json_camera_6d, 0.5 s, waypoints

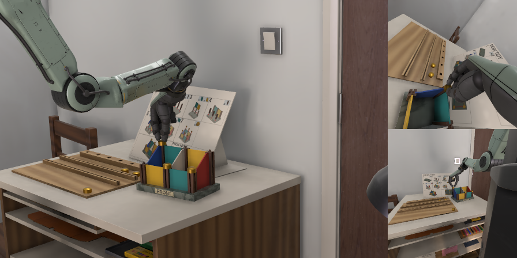R -96 21 1960, 3 97 24, -40 -20 89, 4, tips 20 45 147, 31 70 150, 8 67 148, -14 49 76. Base. Camera 581, -4 -98 -21
{"arm": {"position": [-0.096, 0.021, 1.960], "rotation": [-0.916, 0.122, -0.383, -0.400, -0.203, 0.893], "gripper": 0.004, "thumb": [0.020, 0.045, 0.147], "index": [0.031, 0.070, 0.150], "middle": [0.008, 0.067, 0.148], "ring": [-0.014, 0.049, 0.076]}, "base": [0.000, 0.000, 0.000]}

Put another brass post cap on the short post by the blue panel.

{"arm": {"position": [-0.098, 0.020, 1.958], "rotation": [-0.916, 0.123, -0.383, -0.401, -0.204, 0.893], "gripper": 0.029, "thumb": [0.020, 0.033, 0.148], "index": [0.031, 0.081, 0.150], "middle": [0.008, 0.080, 0.150], "ring": [-0.014, 0.049, 0.079]}, "base": [0.000, 0.000, 0.000]}
